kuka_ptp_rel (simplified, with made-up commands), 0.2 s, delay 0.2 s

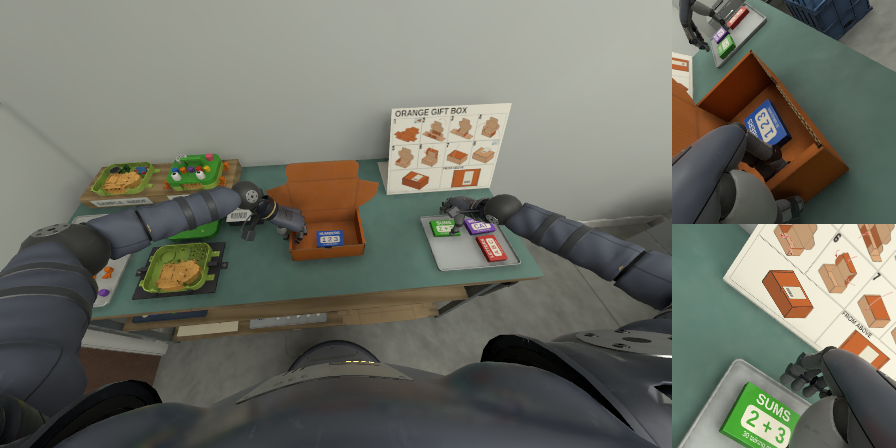R joints 21 70 -46 98 42 -40 41, 506 -424 55, -1 0 -100, 100 -5 -1, 73, tips 15 3 124, 21 90 125, 4 91 125, -12 90 122, -28 91 108. L joints 65 35 -92 83 99 -49 -58, 500 89 41, 2 7 -100, 8 99 7, 4, tips 16 -33 124, 24 -53 125, 5 -51 123, -10 -44 56, -22 -41 50. Torso joints 770. Base. Head -6 56. Camera 121 -7 669, 56 -6 -83, -10 -99 0

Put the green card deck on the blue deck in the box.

R: PTP_REL {A1 -0.44, A2 -1.21, A3 -0.22, A4 -1.40, A5 -1.00, A6 0.83, A7 0.00}
R: GRIP(70.3)
R: SET_thumb({thumb_x 0.0, thumb_y -3.9, thumb_z 0.0})
R: SET_index({index_x 0.0, index_y 2.7, index_z 0.0})
L: PTP_REL {A1 -0.02, A2 -0.06, A3 0.02, A4 -0.13, A5 0.06, A6 -0.04, A7 -0.09}
L: GRIP(0.0)
